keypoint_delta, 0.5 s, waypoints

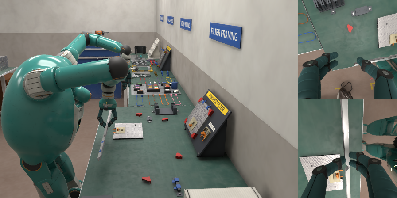R -221 571 1361, -8 100 0, -99 -8 -6, 4, tips 0 -10 145, 12 11 146, -12 10 146. L -151 476 1789, -1 100 0, -23 0 -97, 46, tips 0 32 145, 12 -31 147, -12 -31 147. Base. Camera 676, 0 30 95, 100 0 0

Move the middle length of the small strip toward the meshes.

R499565500496499500505500501t500514494i500490496m500488495 L500500500499500495501500504t500500500i500500500m500500500 B500500500
